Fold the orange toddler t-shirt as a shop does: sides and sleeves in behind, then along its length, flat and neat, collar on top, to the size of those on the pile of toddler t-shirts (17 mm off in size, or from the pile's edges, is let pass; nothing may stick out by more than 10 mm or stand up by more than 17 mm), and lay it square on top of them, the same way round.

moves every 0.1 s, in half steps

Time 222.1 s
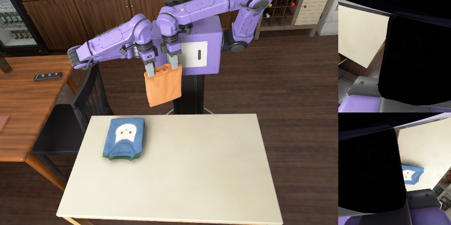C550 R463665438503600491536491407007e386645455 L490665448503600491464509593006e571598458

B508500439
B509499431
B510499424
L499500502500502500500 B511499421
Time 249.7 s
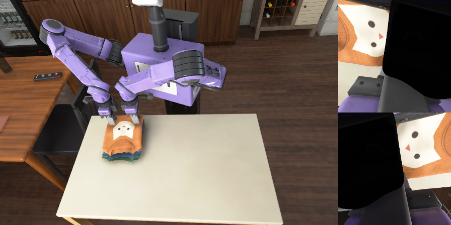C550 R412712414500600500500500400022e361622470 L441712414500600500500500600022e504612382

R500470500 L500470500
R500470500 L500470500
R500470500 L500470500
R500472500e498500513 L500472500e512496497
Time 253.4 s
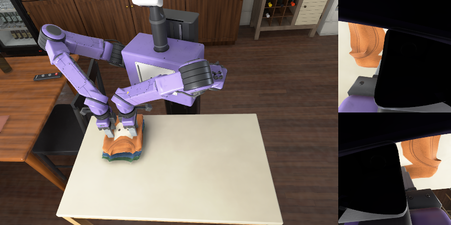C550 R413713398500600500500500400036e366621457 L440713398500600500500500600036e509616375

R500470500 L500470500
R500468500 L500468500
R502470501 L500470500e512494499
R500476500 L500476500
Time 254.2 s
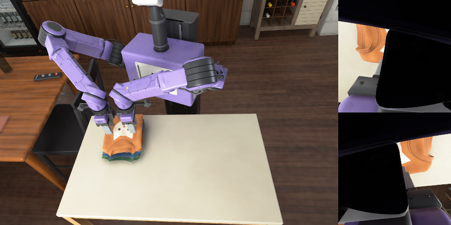C550 R413706398500600500500500400036e366619459 L440707398500600500500500600036e512614375

hold
R496492498500500500540 L504492497500500500540
R493484497500500500540 L506484496500500500540
R487472494500500500540 L512472495500500500540
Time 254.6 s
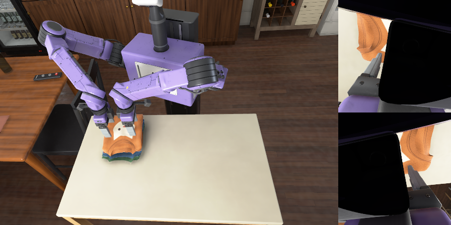C550 R413705397500600500500500400076e366619460 L440705397500600500500500600077e513614375

R484464492500500500522 L517464493500500500525
R483458489 L518458491
R483456489 L519456489
R485460490 L516462490
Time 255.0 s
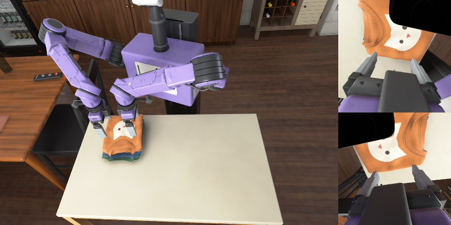C550 R410699396500600500500500400094e366618462 L443699396499600500500500600094e517612376

R487468494 L512468493
R491480496 L509480495
hold
hold
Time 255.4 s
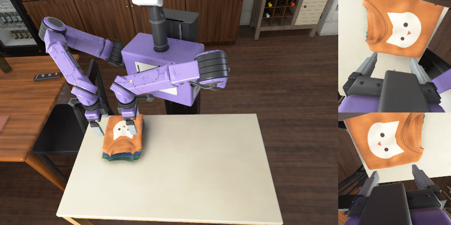C550 R409696395500600500500500400094e366617464 L444696395500600500500500600094e521610376

hold
hold
R505502504500500500460 L508498497
R511502510500500500460 L519496494e519504494
R516506517500500500460 L532492489e536504491
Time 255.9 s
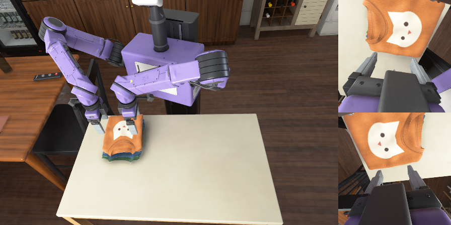C550 R409696396500600500500500400055e366617464 L445696395500600500500500600094e522610376

R523506520500500500489 L544490483
R528510525e499500502 L551488478
R529510527 L556486476
R529512527 L560486473
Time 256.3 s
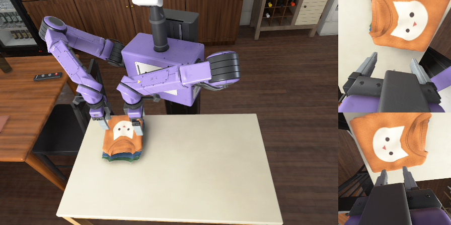C550 R413697399500600500499500400044e366617465 L452694392499600500500500600094e530611375

R527512527 L560488473
R527512527 L561488472
R525512526 L561488472e570514498
R525512526 L561488470e572518499
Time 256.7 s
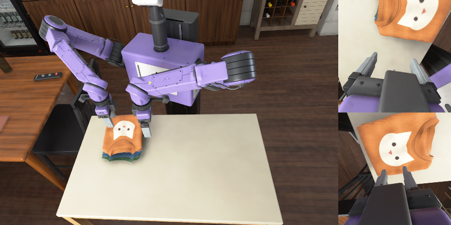C550 R417699403500600500500500400044e367616465 L461692388499600500500500600094e541612375

R524512525 L560488469e571520501
R524514525 L560488467e570520503
R522514524 L559488466e568522506
R520516523 L559488466e567524508
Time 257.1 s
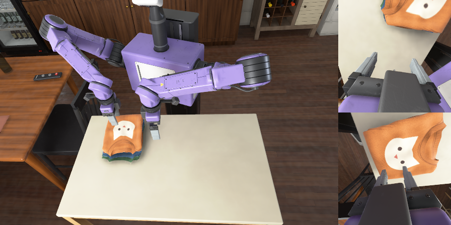C550 R420701407500600500499500400044e368615465 L471690383499600500500500600094e552615375

R517516519 L557490465e565526509
R513518515 L558490464e562528510
R510520512 L558492464e562530510
R505522507 L556492463e560534509
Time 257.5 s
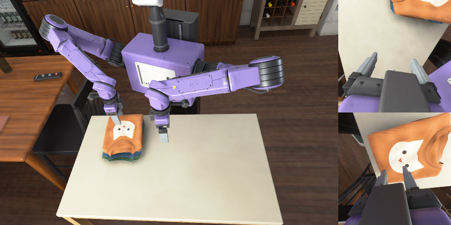C550 R423704409500600500500500400044e368615464 L479689377499600500500500600094e563619376

R503526504 L555494460
R502530501 L555494460
R500534500 L555496460
R500536500 L552494461
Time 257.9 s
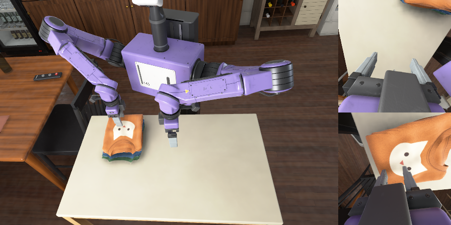C550 R423708410500600500500500400044e368615461 L488688371499600500500500600094e572625378

R500536500 L547496463
R499532502 L541496466
R499526502 L531498473
R500516500
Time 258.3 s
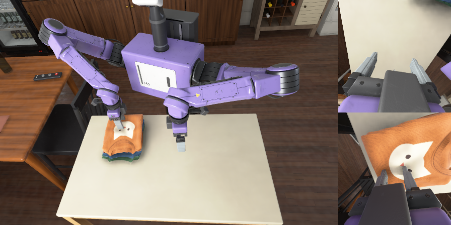C550 R423713410500600500499500400044e368616459 L495687366499600500500500600094e578630380

L511500492
hold
L501500498
hold
hold
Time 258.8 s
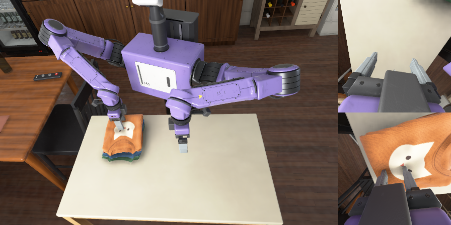C550 R423714410500600500499500400044e369617458 L496687365500600500500500600094e579631380

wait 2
R499498502
R500492500
R500484500
R500478500e497500512
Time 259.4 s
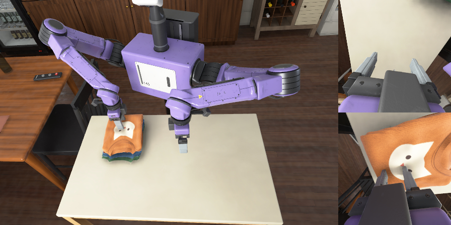C550 R423713410500600500499500400044e369616459 L496687365500600500500500600094e579631380

R500472500e497498516
R500468500e496498518
R500466500
R500468500
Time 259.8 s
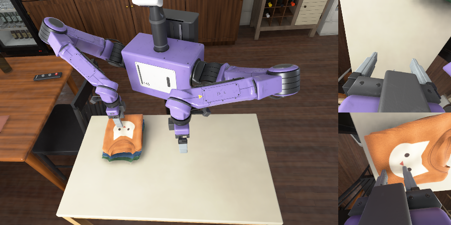C550 R423709410500600500500500400044e368616461 L496687365500600500500500600094e579631380

R500472500
R500478500
hold
hold
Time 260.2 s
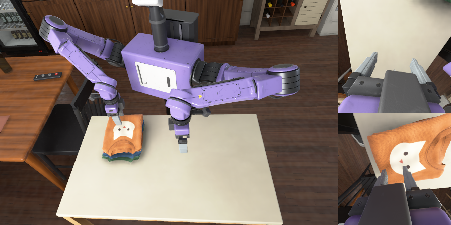C550 R423705410500600500500500400044e368615463 L496687365500600500500500600094e579631380

hold
hold
R495492497500500500540
R487482494500500500540
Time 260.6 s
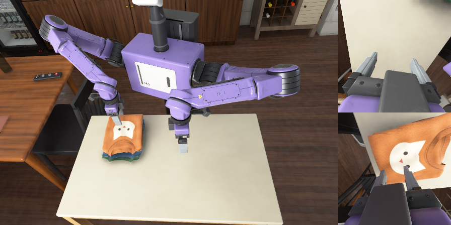C550 R423704410500600500500500400065e368615464 L496687365500600500500500600094e579631380

R478472490500500500529
R470464483
R463458480
R457456475
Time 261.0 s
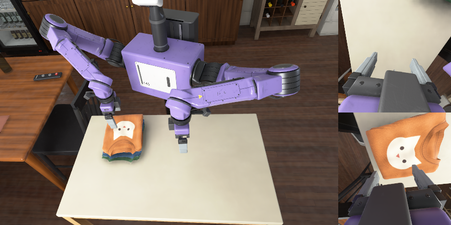C550 R419700408500600500500500400094e367615467 L496687365500600500500500600094e579631380

R451456472
R450460469
R447464467
R446468465
